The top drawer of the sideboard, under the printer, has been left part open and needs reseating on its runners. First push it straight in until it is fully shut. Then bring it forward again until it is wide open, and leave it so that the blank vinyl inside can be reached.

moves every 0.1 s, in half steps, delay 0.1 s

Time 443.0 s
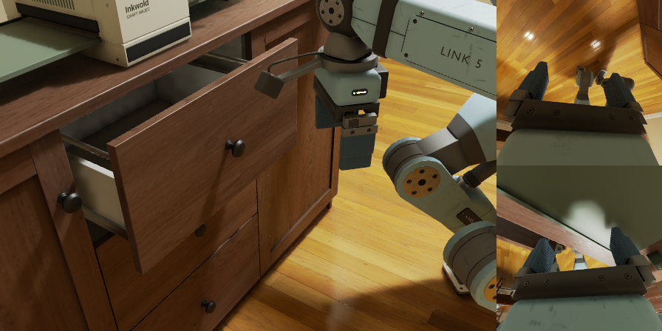C534 R481569522500600500483500599094e540545599 L528590388500600500483500599094e603555323

hold
L498506505502502504500
L496516515502508510500
L491526528504514518500
L487536541505518526500
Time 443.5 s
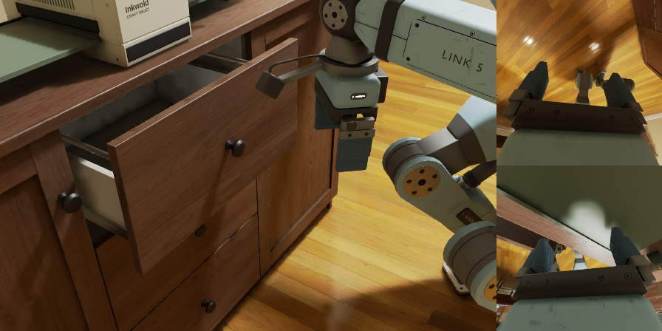C534 R481569522500600500483500599094e540545599 L527593390495600501487498599094e603556323

L485542546507520530500
L484542548509520531500
L483540547509520531500
L482540549507522532500
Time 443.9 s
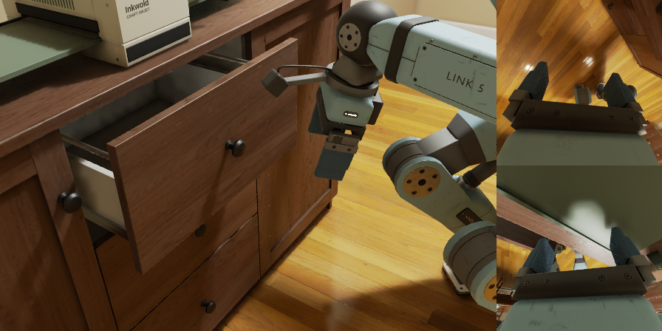C534 R481569522500600500483500599094e540545599 L523602400473596509504492600094e604562324

L480540548507522532500
L480538548507520532500
L478536549507520532500e502528510
L477536547507520532500
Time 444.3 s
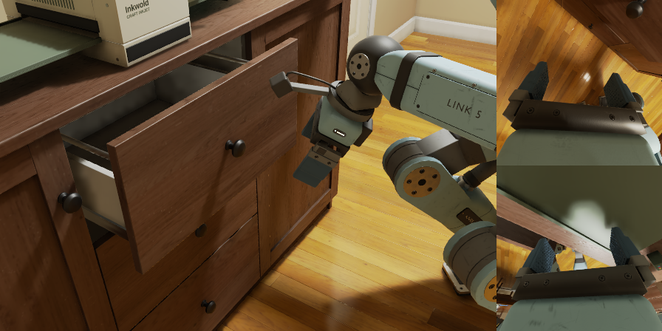C534 R481569522500600500483500599094e540545599 L519610411454586520522490597094e606570326

L474536546507522532500
L471534548509522531500
L469532549509520531500
L468530547507520532500
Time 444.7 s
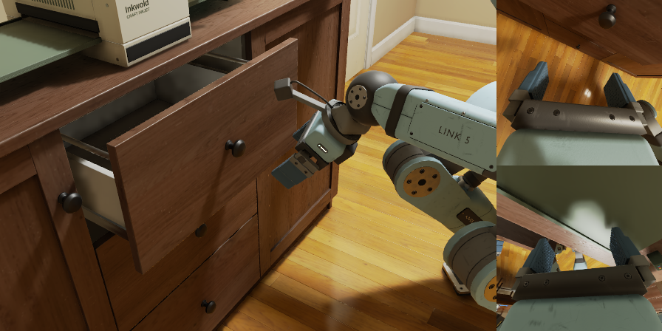C534 R481569522500600500483500599094e540545599 L513618422439572533540491591094e605577329

L463526545507520530500
L461524541507520530500
L466518532506516524500
L475510522505512517500
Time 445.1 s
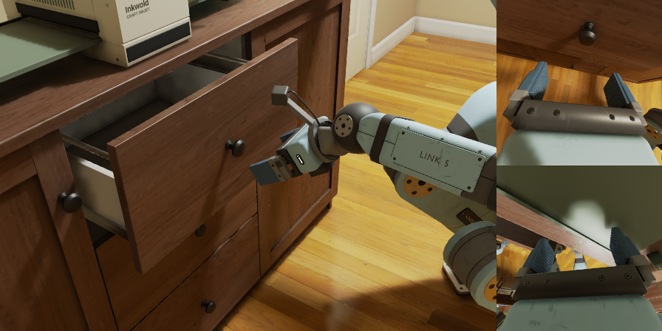C534 R481570522500600500483500599094e540545599 L505624431431555547555498584094e604585335

L485506511502506510500
hold
L498500501
hold
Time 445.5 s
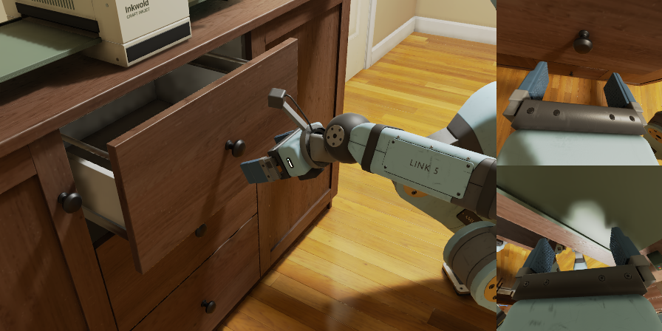C534 R481569522500600500483500599094e540545599 L502624434429550550558500582094e602587338

L499500498500500500466
L490502507
L477504517
L465506529
L457508532
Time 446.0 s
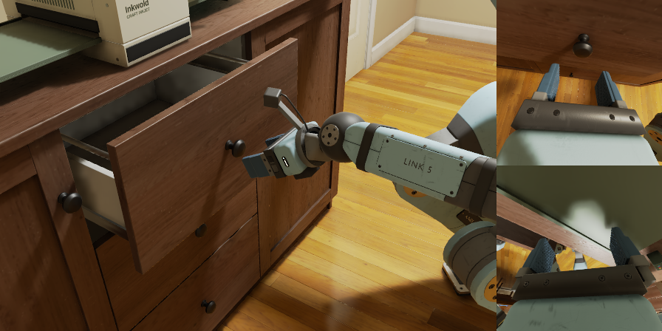C534 R481569522500600500483500599094e540545599 L500625435429550550558500581060e600588340

L461506530e462498534
L468504523
L479502516
L485500511500500500460
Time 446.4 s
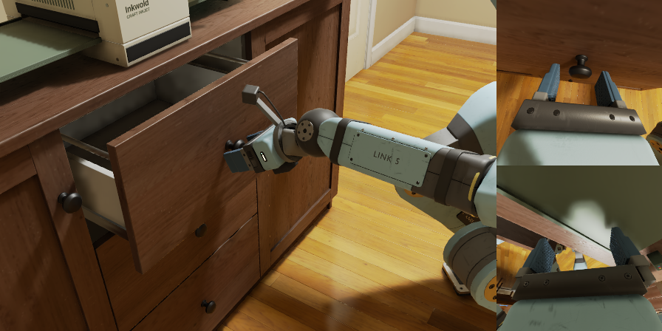C534 R481569522500600500483500599094e540545599 L491626442429550550558500581060e592588347

L491500504500500500460
L497500503500500500460
L501500502500500500460
L500500500500500500466
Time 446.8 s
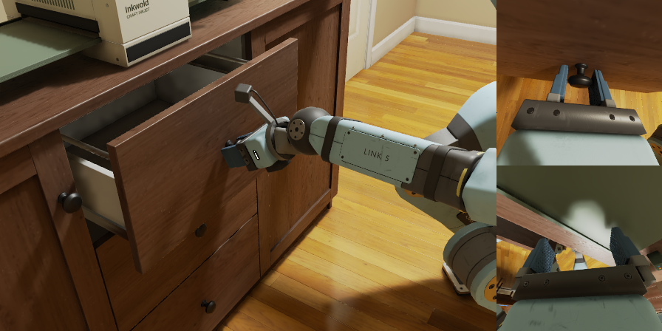C534 R481569522500600500483500599094e540545599 L489626443430550550558500581034e590588349

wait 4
L489500509
L476500519
L455500533
L439500544
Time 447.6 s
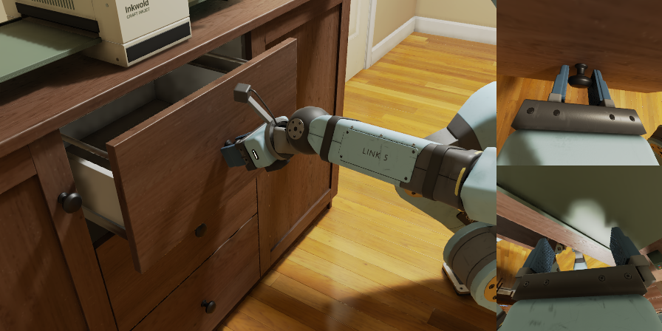C534 R482569521500600500483500599094e540545599 L488626444430550550558500582034e589588350

L434500549
L436500548
L442500543
L445498539
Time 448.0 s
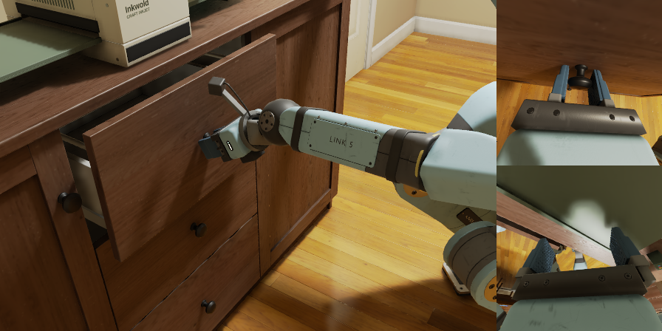C534 R481569522500600500483500599094e540545599 L476627452430550550558500581034e580586361

L454500533
L460498528
L468498523
L472498521
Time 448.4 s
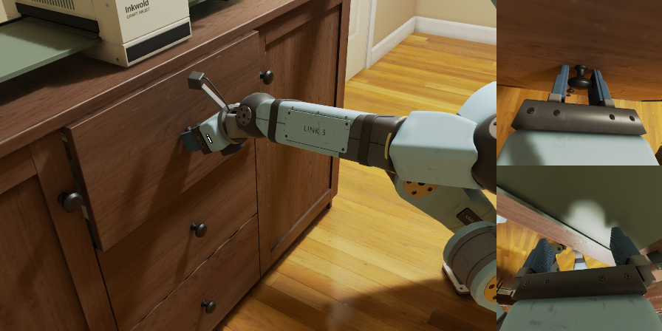C534 R481569522500600500483500599094e540545599 L468627458430550550558500582034e573583370

L475498518
L479498516
hold
hold
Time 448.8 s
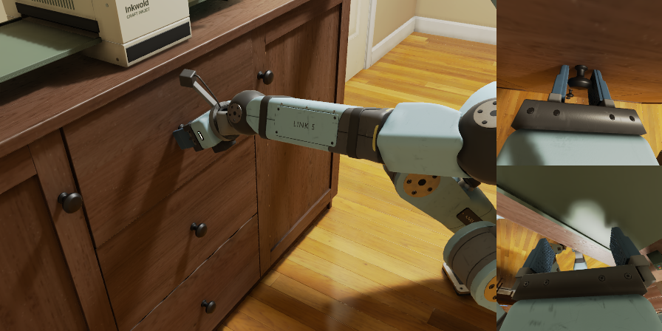C534 R481569522500600500483500599094e540545599 L464627461430550550558500582034e571582373

hold
L489498509e490492511
L485498511e487490515
L482498514e488490518
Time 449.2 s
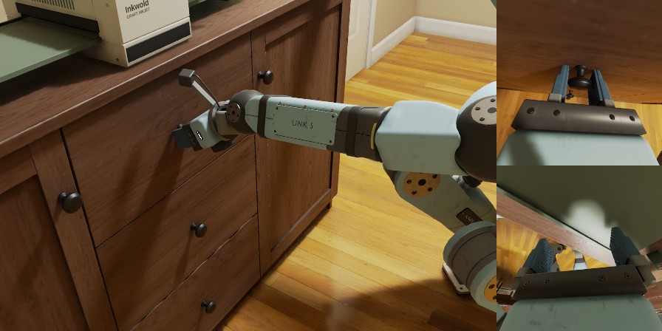C534 R481569522500600500483500599094e540545599 L464627461430550550558500581034e570581374

L480498515e486490523
L500500500e500502500
hold
hold
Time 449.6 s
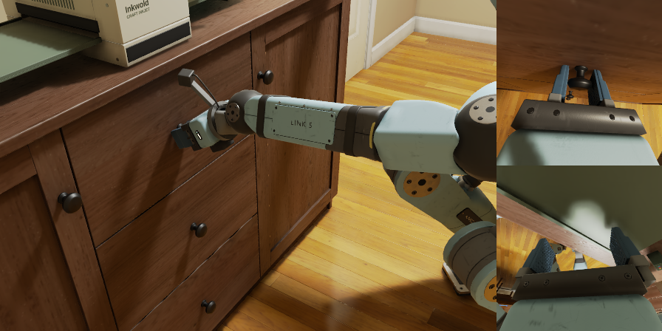C534 R481570522500600500483500599094e540545599 L464627461429550550558500582034e570581374

hold
L498500501
hold
L504500498
L515500489
